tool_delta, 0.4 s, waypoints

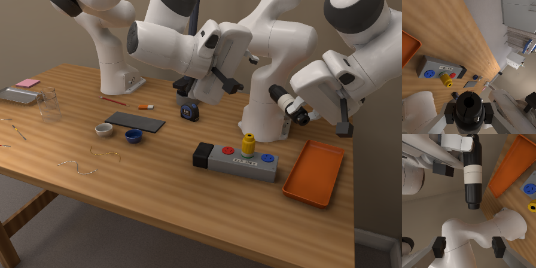R 109 282 714, 91 36 20, -38 92 5, 64. L 225 339 614, -71 70 12, -69 -63 -36, 37. Camera 596, 0 54 84, 100 0 0

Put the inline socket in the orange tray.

R444493472499499500500 L485448493531497515463
